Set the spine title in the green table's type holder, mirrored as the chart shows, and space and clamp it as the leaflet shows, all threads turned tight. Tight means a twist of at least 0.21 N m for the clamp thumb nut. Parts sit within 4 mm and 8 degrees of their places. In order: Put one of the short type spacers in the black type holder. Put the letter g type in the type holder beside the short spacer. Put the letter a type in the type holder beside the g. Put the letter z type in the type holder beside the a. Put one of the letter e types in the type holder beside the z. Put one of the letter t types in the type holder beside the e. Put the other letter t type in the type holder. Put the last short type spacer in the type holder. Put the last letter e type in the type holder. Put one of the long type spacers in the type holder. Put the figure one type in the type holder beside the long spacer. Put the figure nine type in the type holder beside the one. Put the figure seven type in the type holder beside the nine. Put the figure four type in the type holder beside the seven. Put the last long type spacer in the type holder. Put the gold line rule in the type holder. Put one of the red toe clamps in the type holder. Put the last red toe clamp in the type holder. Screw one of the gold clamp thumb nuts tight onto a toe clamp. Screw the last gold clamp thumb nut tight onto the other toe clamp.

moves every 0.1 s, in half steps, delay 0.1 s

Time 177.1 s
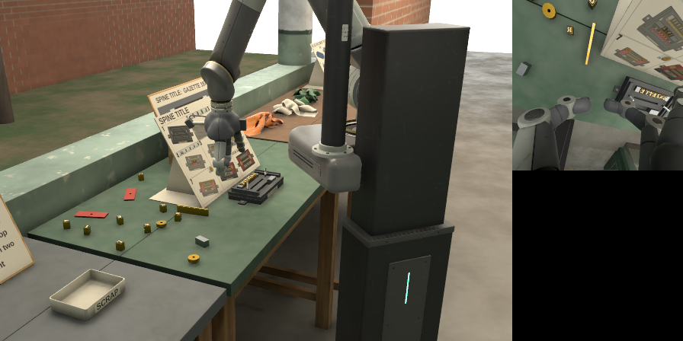C520 R479630600501600509503491600020t500477658i530625657m500520661r470624657e525480563

R456514405498404499500
R449524417498404499500
R435532433498404499500
R418532454497404501500e445534522
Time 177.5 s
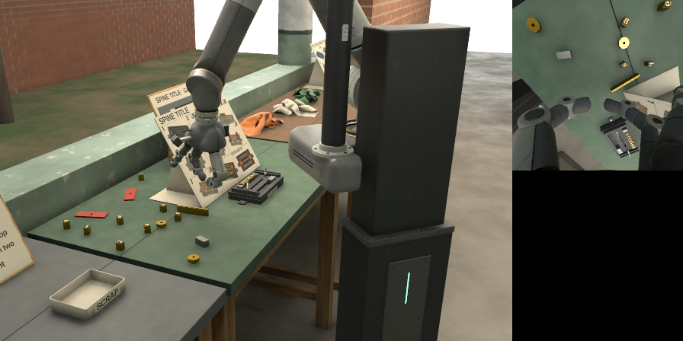C520 R468633579495600507433491574020t500477658i530625657m500520661r470624657e524481561

R404530474497404501500
R394528489498404499500
R386528497498406499500
R384528500497406501500
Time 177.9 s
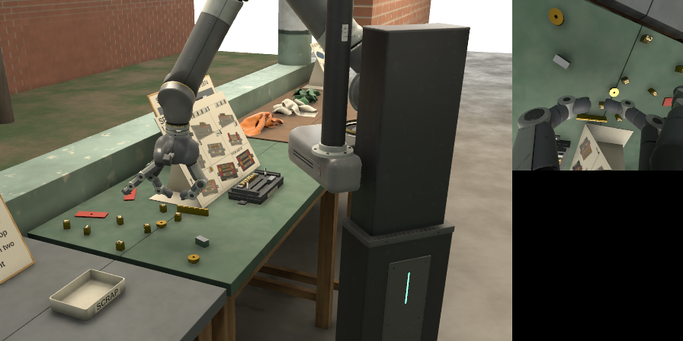C520 R448639571493600502401493507020t500477658i530625657m500520661r470624657e510490567

R386528501497406501500
R385528503497408501500
R390528503497412501500
R395526501499416502500
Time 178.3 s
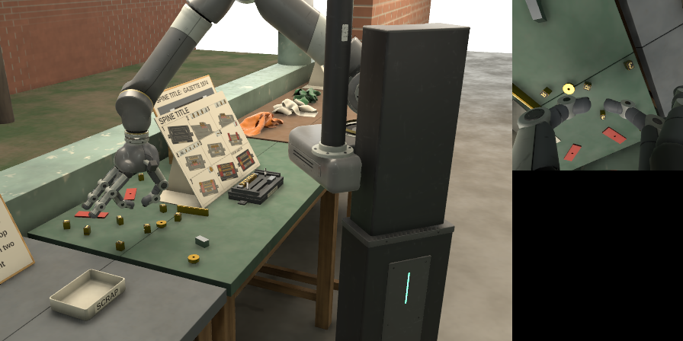C520 R422645570495600496422493438020t500477658i530625657m500520661r470624657e495507580

R402524499498420504500
R411522499498428504500
R423522502499438502500
R444520500499456502500
